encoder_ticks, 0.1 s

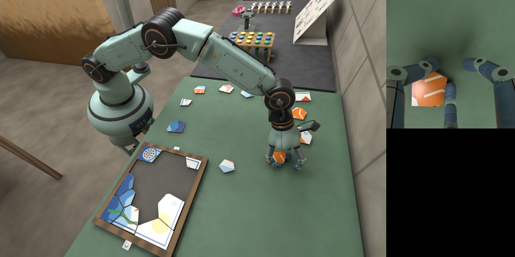R joints -10 53 58 -19 42 102, 712 81 22, 36 -13 -93, 13 -97 18, 39, tips 0 -28 147, 24 14 147, -24 14 147. Torso joints 231. Base. Camera 696 -305 596, -46 46 -76, 80 58 -14
1936,2647,2709,1836,2521,3207,39,0,-28,147,24,14,147,-24,14,147,231,0,0,2048

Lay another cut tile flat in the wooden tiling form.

1931,2629,2736,1848,2531,3203,39,0,-28,147,24,14,147,-23,14,146,231,0,0,2048
